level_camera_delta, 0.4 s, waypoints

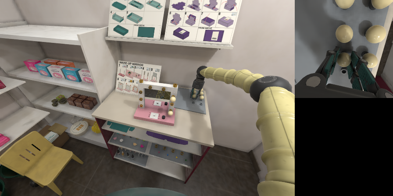R 422 634 813, -5 100 -7, 83 0 -56, 32. Base. Camera 677, 0 63 78, 100 0 0

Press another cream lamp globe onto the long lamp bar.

R490460480500500500468 B500500500
